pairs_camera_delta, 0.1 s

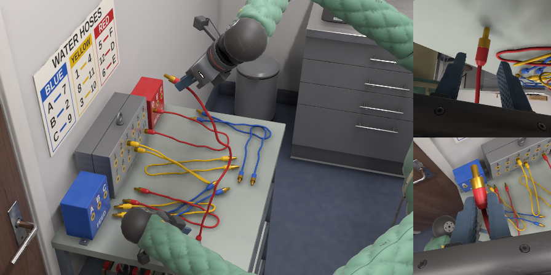R -52 -125 1299, -63 35 69, 45 -56 69, 14. L -42 268 1532, 57 27 77, -52 -60 60, 40. Base. Camera 1238, 1 -78 -63

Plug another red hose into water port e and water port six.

R: position x=+0 y=+0 z=+0 grip=-14 | L: position x=+13 y=+8 z=+19 rotation rx=-0.1 ry=-0.2 rz=+0.0 | base forward=+0 left=+0 turn_left=+0.0
